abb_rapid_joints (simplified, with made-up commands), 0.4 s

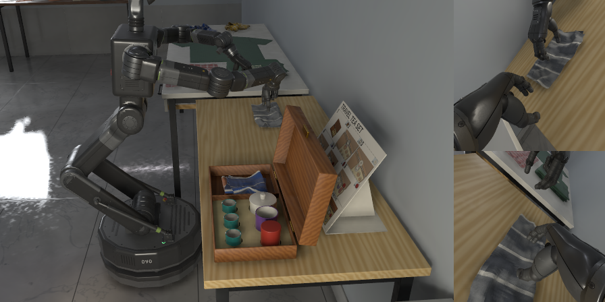R joints 80 4 -76 43 103 -67 -61, 589 47 52, 0 0 -100, -1 100 0, 68, tips 15 5 124, 24 88 126, 6 88 125, -10 40 66, -22 39 59. L joints 74 63 -72 114 65 -59 28, 492 234 113, 0 0 -100, -90 43 0, 45, tips 15 -17 125, 24 -77 125, 6 -77 126, -10 -40 66, -21 -39 60. Torso joints 250. Base. Camera 263 -2018 870, 6 89 -45, 100 -7 -1
T_ROB_R: MoveAbsJ [79.8,4.0,-76.4,42.7,102.7,-66.7,-61.0], v10, fine, tool0;
T_ROB_R: g_MoveTo 67.9;
T_ROB_R: Set_thumb [15.1,5.4,124.2];
T_ROB_R: Set_index [23.7,88.4,125.7];
T_ROB_R: Set_middle [6.3,88.3,125.5];
T_ROB_R: Set_ring [-10.1,39.9,65.9];
T_ROB_R: Set_little [-21.6,39.2,59.4];
T_ROB_L: MoveAbsJ [74.3,63.2,-72.3,113.9,65.2,-59.4,27.9], v10, fine, tool0;
T_ROB_L: g_MoveTo 45.4;
T_ROB_L: Set_thumb [15.2,-16.7,124.6];
T_ROB_L: Set_index [23.7,-77.1,125.3];
T_ROB_L: Set_middle [6.4,-77.1,125.6];
T_ROB_L: Set_ring [-9.9,-40.2,66.2];
T_ROB_L: Set_little [-21.0,-39.4,59.8];
Set_torso [249.7];
Set_base [0.0,0.0,0.0];

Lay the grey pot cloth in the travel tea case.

T_ROB_R: MoveAbsJ [77.7,2.4,-76.0,39.3,102.1,-65.4,-63.9], v60, fine, tool0;
T_ROB_R: g_MoveTo 68.3;
T_ROB_R: Set_thumb [15.1,5.2,124.2];
T_ROB_R: Set_index [23.6,89.1,125.7];
T_ROB_R: Set_middle [6.3,87.8,125.5];
T_ROB_R: Set_ring [-9.7,39.9,65.5];
T_ROB_R: Set_little [-21.4,39.2,59.5];
T_ROB_L: g_MoveTo 45.3;
T_ROB_L: Set_thumb [15.3,-16.8,124.6];
T_ROB_L: Set_index [23.7,-77.2,125.3];
T_ROB_L: Set_middle [6.4,-77.2,125.6];
T_ROB_L: Set_ring [-10.0,-40.4,65.5];
T_ROB_L: Set_little [-20.8,-39.5,60.0];
Set_base [0.0,-0.1,0.0];
